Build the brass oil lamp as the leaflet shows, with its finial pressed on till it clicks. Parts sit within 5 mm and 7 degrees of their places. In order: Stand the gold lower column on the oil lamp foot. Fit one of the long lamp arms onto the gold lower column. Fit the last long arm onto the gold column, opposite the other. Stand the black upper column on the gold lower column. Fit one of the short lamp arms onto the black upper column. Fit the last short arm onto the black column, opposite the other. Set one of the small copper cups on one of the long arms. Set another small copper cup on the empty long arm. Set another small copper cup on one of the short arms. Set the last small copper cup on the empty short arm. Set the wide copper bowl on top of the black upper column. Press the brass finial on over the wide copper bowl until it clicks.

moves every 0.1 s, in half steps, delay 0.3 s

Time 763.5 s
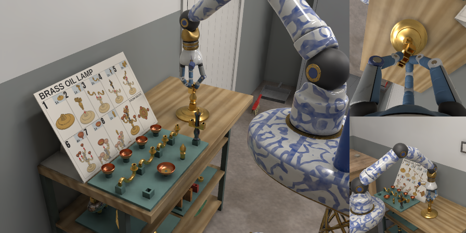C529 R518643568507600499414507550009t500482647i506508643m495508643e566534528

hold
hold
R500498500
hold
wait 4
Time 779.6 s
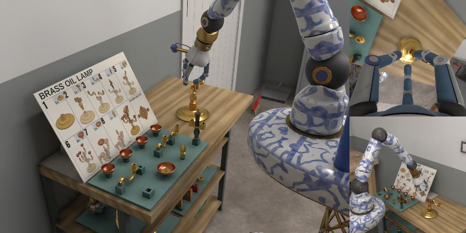C529 R511631546471592526550491586031t500477647i521512647m480512647e568511493

R452516403489498504500
R452516403488496506500
R452516403488496506500
R452516403489498502500
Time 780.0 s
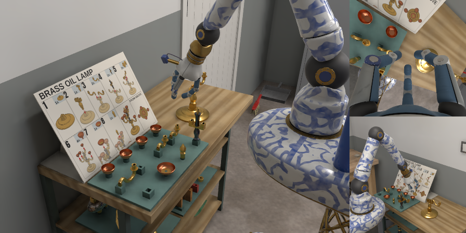C529 R501634525465591521549499587031t500477647i521512647m480512647e564511486

R451516402487498498500
R450516403487498491500
R451516404488498486500e456526448
R450518403489498482500
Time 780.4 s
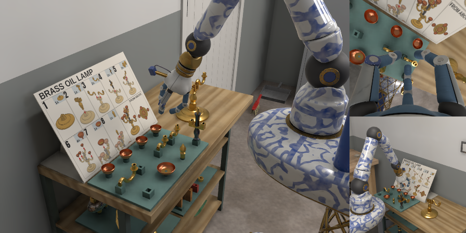C529 R491638504463592512548507588031t500477647i521512647m480512647e557514478

R451522404489500477500
R451528404490500473500
R454534411494500471500
R464540431496500475500
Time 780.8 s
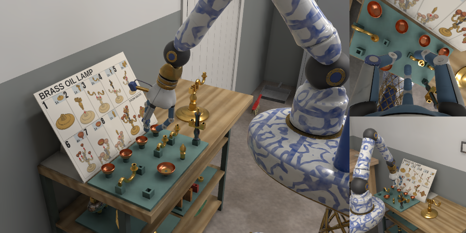C529 R481642482474597504548509587031t500477647i521512647m480512647e547521466

R475542449498500479500
R486536472498500486500
R494526488499500492500
R498512499
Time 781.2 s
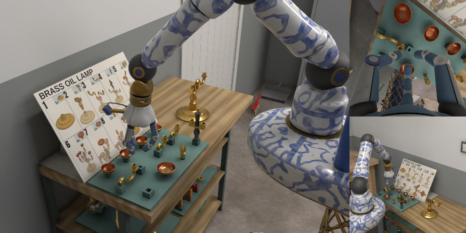C529 R472651464496600501549501587031t500477647i521512647m480512647e535534456

R500504500
R500500500500500500500
hold
hold
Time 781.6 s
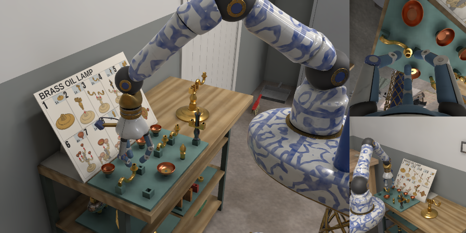C529 R472655462500600500550500587031t500477647i521512647m480512647e533539455

R499512502i499499500m501499500
R499524502t500505498i493496497m507496497
R500528500t500502500i498499500m502499500
R502524501t500506498i492495497m508495497
Rt500499501i502501501m498501501
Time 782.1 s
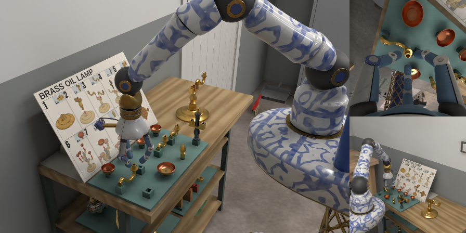C529 R471657463501600500550499587028t500478646i519511646m481511646e531540455

R500504500t500498501
R500500500
hold
Rt500503500i498499500m502499500
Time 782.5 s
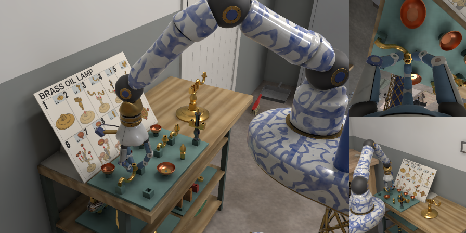C529 R471661463501600500550499587023t500480646i517510646m483510646e530542456

Rt500505500i496498500m504498500
Rt500505500
Rt500505500i496498500m504498500
Rt500505500i496498500m504498500
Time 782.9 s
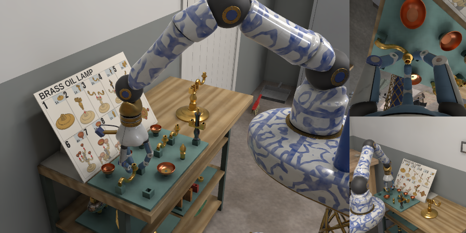C529 R471661463501600500550499587022t500481647i517510646m483510646e530542456

Rt500505500i496498500m504498500
Rt500501500i496498500m504497500
Rt500502500i500499500m501499500
Rt500508496i492495495m509494495
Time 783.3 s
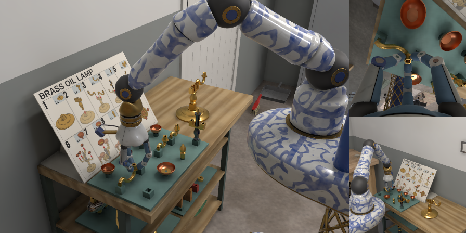C529 R471661463501600500550499587013t500486647i512507647m487508647e530542456

Rt500515492i483490489m517490489
Rt500520489i478487485m522487484
R500500500499500502500m522487484
Rt500518490
R500500500497500500500
hold
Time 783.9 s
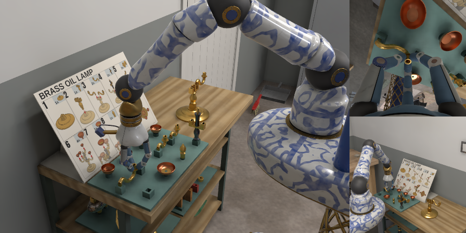C529 R471661463500600500550500587010t500488647i511507646m488507647e530542456

R502496501497500500500
R502492501496500502500
R500486500
R500480500
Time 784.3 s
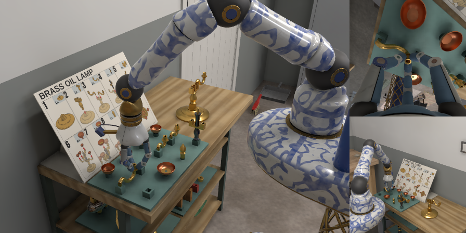C529 R471660463500600499550501587010t500488647i511507646m488507647e530542457

R500476500
R500478500
R500482500
R500484500
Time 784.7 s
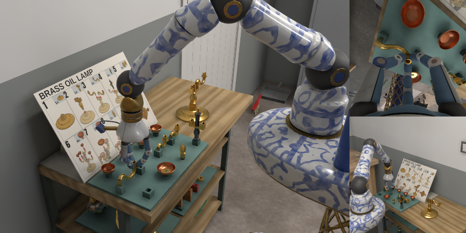C529 R471657463499600498550503587010t500488646i511507646m488508647e532539457

R500490500i478488484m523486483
R500496500
hold
hold
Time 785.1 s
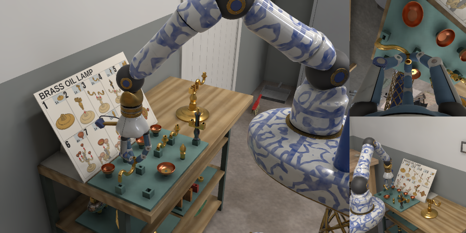C529 R471654463499600497550503587010t500488646i511507646m488508647e533537457

R502494501500496503500
R502486501501490506500
R505476506502484511500
R508466513501478516500
R512464521503472520500
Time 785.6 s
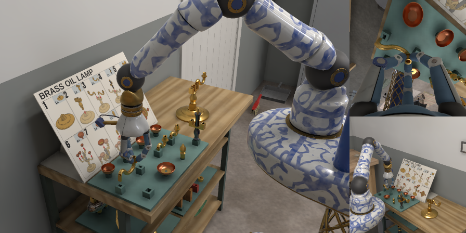C529 R471653463497600498546503589010t500488646i511507646m488508647e534536458

R514466528506468519500
R515472531507466518500
R517476535508466516500
R518478536511468516500
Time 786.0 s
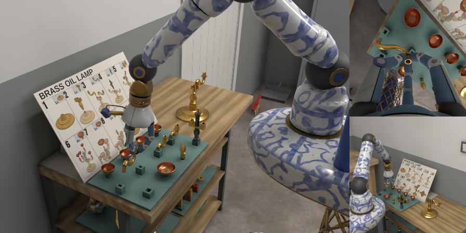C529 R474645468483599498524506597010t500488646i511507646m488508647e541527462

R518480536511468516500
R517484535512466514500t500516491i477489485
R516486536516466512500
R517486535517468510500
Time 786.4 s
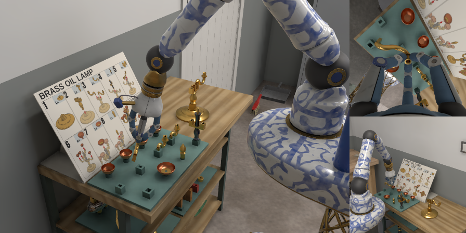C529 R477641474473596500502501600010t500488646i511507646m488508647e548520469

R518488536516468509500
R517488537517468507500
R516488536520468507500
R516488532521468505500
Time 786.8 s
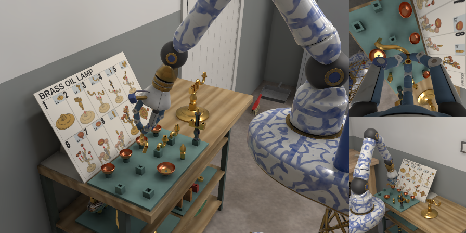C529 R480638482464593503478488597010t500488646i511507646m488508647e553516474

R517490535520468503500
R518490536518466499500
R516488536518468496500
R516488536519468494500i477490484m524485482
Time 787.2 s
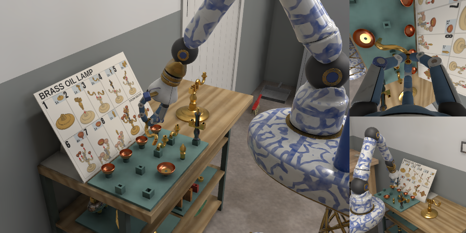C529 R483636490459591507456473586010t500488646i511507646m488508647e557514477

R517490535519466494500
R517490535519466494500
R517488535519468494500
R515488533519468494500
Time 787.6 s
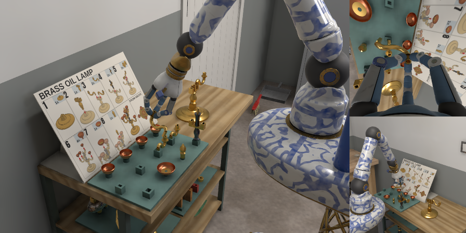C529 R487633499460591510433463564010t500488646i511507646m488508647e561512482

R515488533518468493500
R514490535518468493500
R514490535518468493500
R515488533518466493500
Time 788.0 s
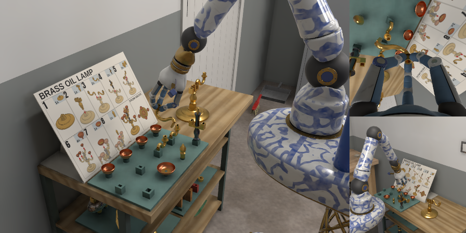C529 R490631505461591513420459544010t500488646i511507646m488508647e564511485

R517488535518466493500
R517488535519468491500
R517490535519468491500
R517488535516466489500
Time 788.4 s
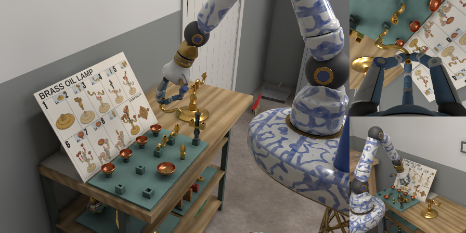C529 R493629513462591515410460516010t500488646i511507646m488508647e568510490

R516488536512466487500
R514488538511468486500
R516490536509468484500
R516488536509466484500e522508541
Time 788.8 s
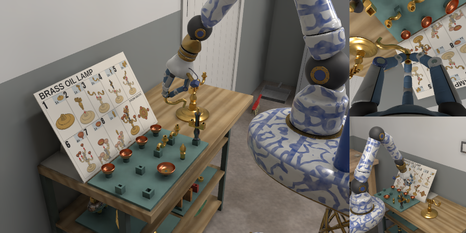C529 R496627521465592516407466488010t500488646i511507646m488508647e572510494

R514488538506464485500e521510543
R516490539505466484500t500515492e518512540
R516490539502466484500e514514538
R518492540499466484500e513516539
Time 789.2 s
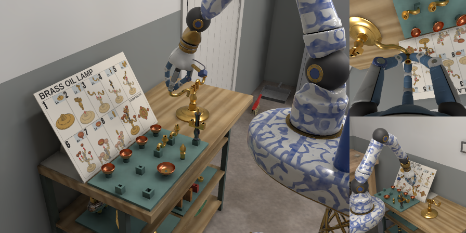C529 R500625529472595514410479463010t500488646i511507646m488508647e576511503

R518492540499464484500e512520541
R516496542497464483500
R518500543495466484500
R516508542492466487500
